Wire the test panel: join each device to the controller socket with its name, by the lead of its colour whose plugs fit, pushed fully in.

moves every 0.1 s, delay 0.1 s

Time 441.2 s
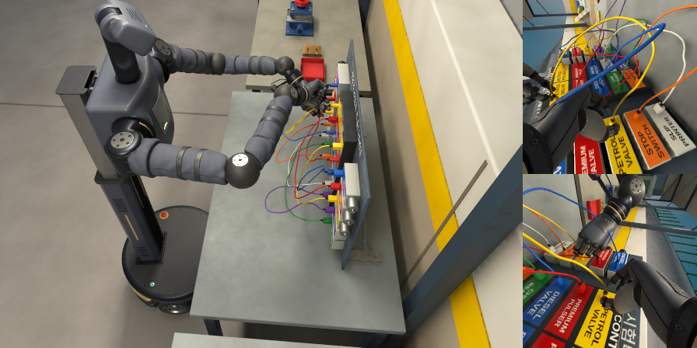C552 R557728510582557500499500600010t515529625i515565626m506543574r490540566l479539559e489700412 L559762539581558495506500600013t515473625i515433625m506456574r490460566l479461560e454748598

Le504470516
L499500500e504471513
Le504471511
Le505471509
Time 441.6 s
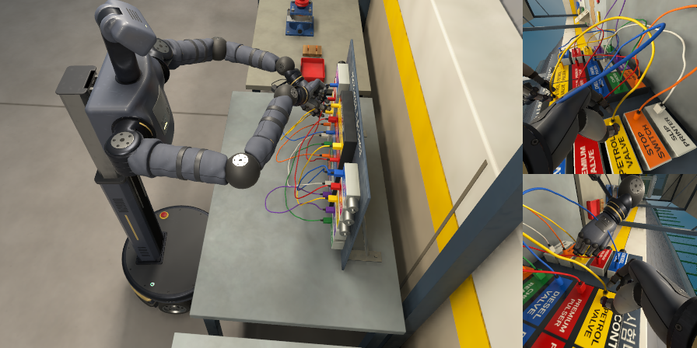C552 R558728510582557500499500600010t515529625i515565626m506543574r490540566l479539559e489700412 L559763539581558495507500600013t515473625i515433625m506456574r490460566l479461560e456735605

Le506473506
Le506474504
Le505475503
Le506476501
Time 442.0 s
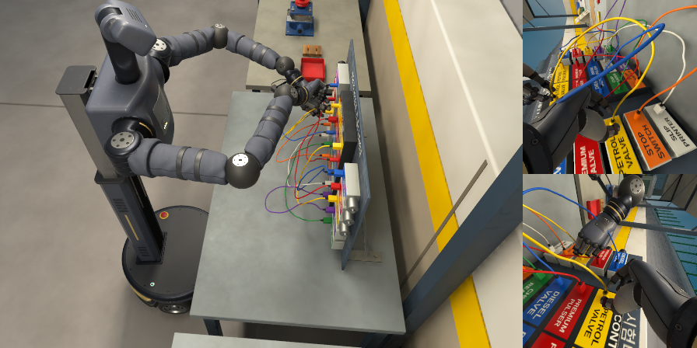C552 R558728510582557500499500600010t515529625i515565626m506543574r490540566l479539559e489700412 L559763539581558495507500600013t515473625i515433625m506456574r490460566l479461560e458723608

Le506476500
Le506477499
L500500499500500501500e504479499
Le504482498
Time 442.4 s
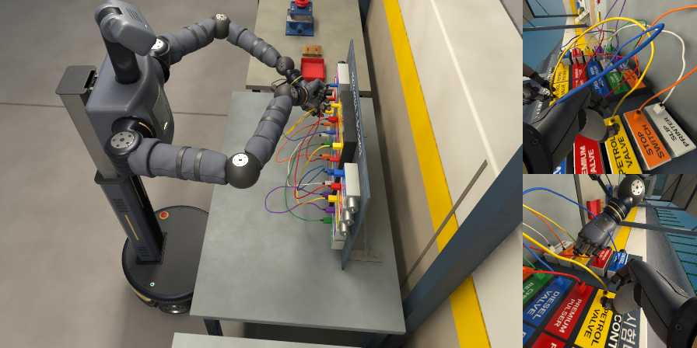C552 R558728510582557500499500600010t515529625i515565626m506543574r490540566l479539559e489700412 L559762539581558495507500600013t515473625i515433625m506456574r490460566l479461560e460713608

Le505483497
L499500500e504483498
Re500500500 Le503486497
Re500500500 Le503488497
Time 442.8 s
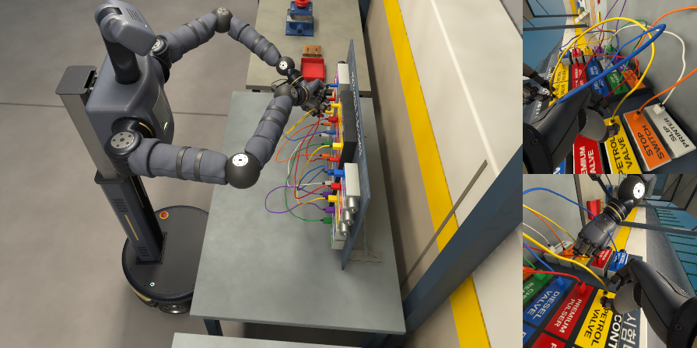C552 R558728510582557500499500600010t515529625i515565626m506543574r490540566l479539559e489700412 L559763539581559495507500600013t515473625i515433625m506456574r490460566l479461560e462706607

Le504490496
hold
hold
hold
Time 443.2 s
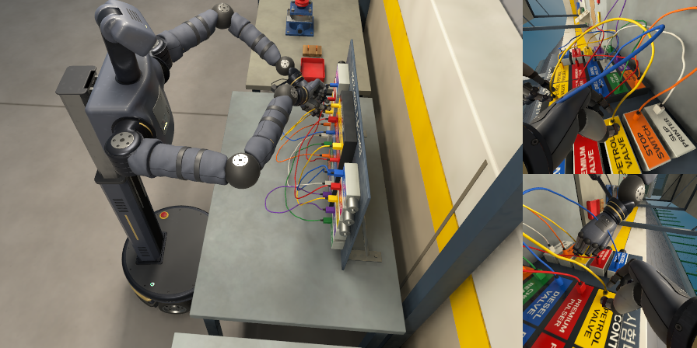C552 R558728510582557500499500600010t515529625i515565626m506543574r490540566l479539559e489700412 L559762539581559495507500600013t515473625i515433625m506456574r490460566l479461560e463702606

R497498500t500494500i500505500 L499499501t500503500i500497500
R493496500 L497497503
R487493499 L495494506t500503500
R482491497500501500500 L493491509
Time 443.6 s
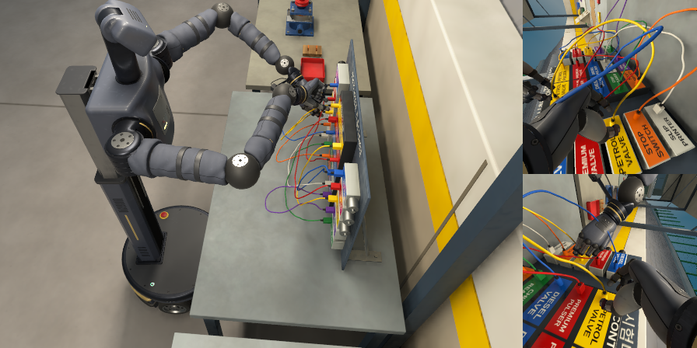C552 R556727510582557500499500600017t515524625i515569626m506544574r490540566l479539559e489699412 L559762540581559495507500600017t515475625i515431625m506456574r490460566l479461560e463701606

R477489494500502500500 L493491515
R473488490500502500500e495492486 L493493522
R471488484500503500500e493490482 L492494529500501500500
R469488479500504501500e491491478 L490495534500502500500
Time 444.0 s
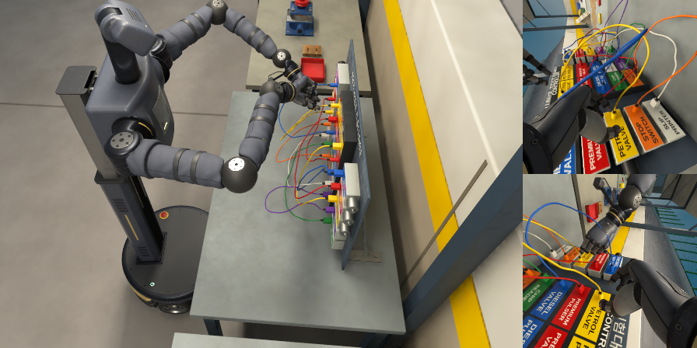C552 R546723506582557499502500600018t515523625i515569626m506544574r490540566l479539559e488697407 L556758547581559495507500600018t515476625i515431625m506456574r490460566l479461560e458700610

R466489472500503501500e487493471 L486496539500503500500
R465490467500503500500e484493468 L482495540500504500500
R465493464 L476492537500505500500
R466494464 L471489532500506500500
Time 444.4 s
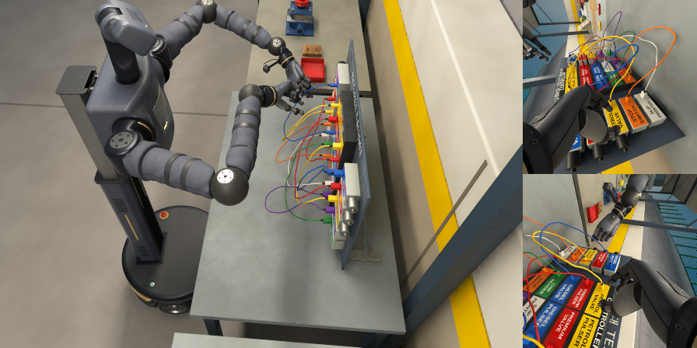C552 R531718494582557495506500600018t515523625i515569626m506544574r490540566l479539559e482694395 L549756563580559491512500599018t515476625i515431625m506456574r490460566l479461560e446703618

R468496465500501501500 L466487527500505500500
R471498468 L466485521500504500500
R478499476 L473488515500503500500
R486499484 L483493509500502500500
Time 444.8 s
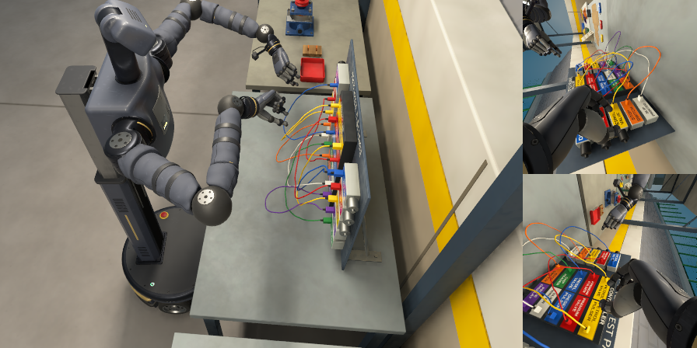C552 R518717480582558494507499600018t515523625i515569626m506544574r490540566l479539559e473694381 L535751574580558485519500598018t515476625i515431625m506456574r490460566l479461560e431703624

R494500492 L493497504
R499501497 L498500502500501501500
R500500500499500500500
R500500500 L500500500
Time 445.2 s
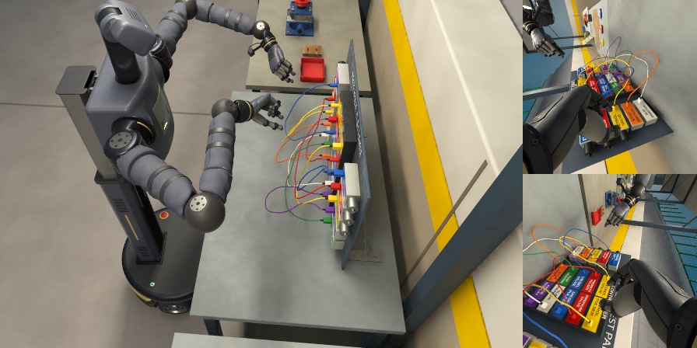C552 R516717477581558494507500600018t515523625i515569626m506544574r490540566l479539559e469694376 L531750576579559483521500598018t515476625i515431625m506456574r490460566l479461560e426703625

hold
hold
hold
hold
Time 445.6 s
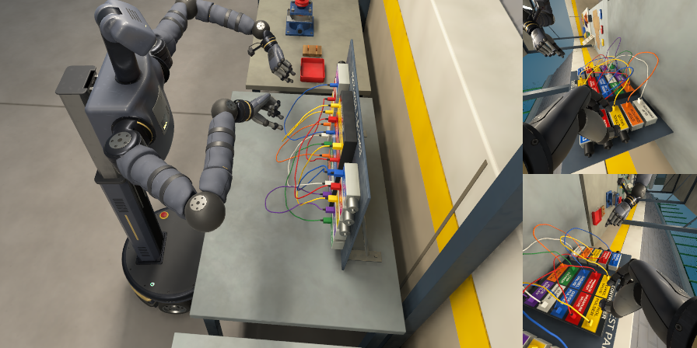C552 R516717477581558494507500600018t515523625i515569626m506544574r490540566l479539559e469694376 L531749576579559483521500598018t515476625i515431625m506456574r490460566l479461560e426703625

hold
hold
hold
hold
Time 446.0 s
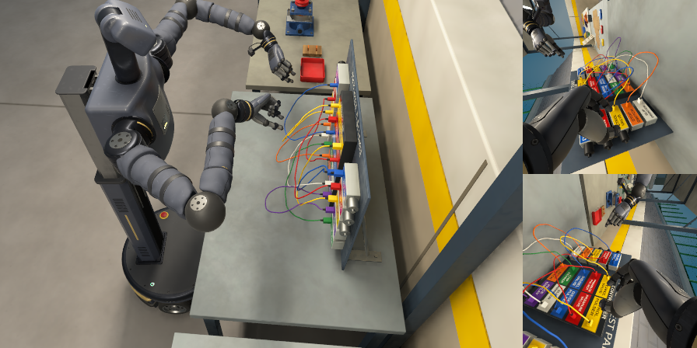C552 R516717477581558494507500600018t515523625i515569626m506544574r490540566l479539559e469694376 L532750576579559483521500598018t515476625i515431625m506456574r490460566l479461560e426703625

hold
hold
hold
hold
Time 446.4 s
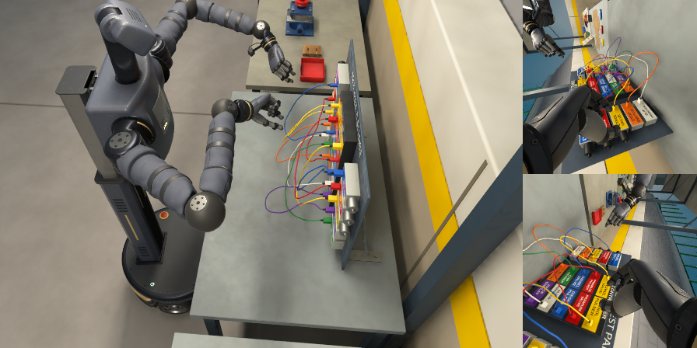C552 R516717477581558494507500600018t515523625i515569626m506544574r490540566l479539559e469694376 L531750576579559483521500598018t515476625i515431625m506456574r490460566l479461560e426703625

done
